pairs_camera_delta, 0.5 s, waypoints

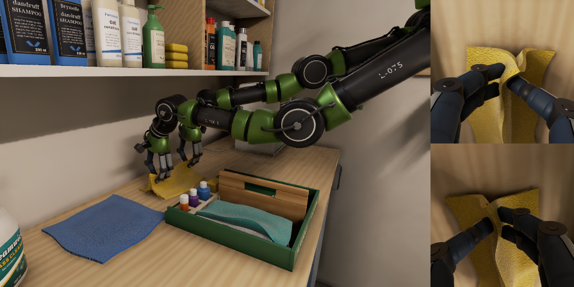R -93 71 947, -2 96 28, 85 16 -51, 2, tips 0 -16 145, 12 2 146, -12 4 146. L -180 107 812, -2 96 27, -81 -18 56, 1, tips 0 13 144, 12 -5 146, -12 -7 144. Base. Camera 386, 2 -96 -27

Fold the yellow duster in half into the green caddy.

R: position x=+0 y=-4 z=-1 rotation rx=+0.4 ry=-0.3 rz=+0.8 grip=-2 thumb thumb_x=+0 thumb_y=+12 thumb_z=-5 index index_x=+0 index_y=-9 index_z=-4 middle middle_x=+0 middle_y=-9 middle_z=-4 | L: position x=+0 y=-4 z=-1 rotation rx=+0.8 ry=-0.2 rz=+0.9 grip=-1 thumb thumb_x=+0 thumb_y=-10 thumb_z=-4 index index_x=+0 index_y=+9 index_z=-5 middle middle_x=+0 middle_y=+5 middle_z=-2 | base forward=+0 left=+0 turn_left=+0.0
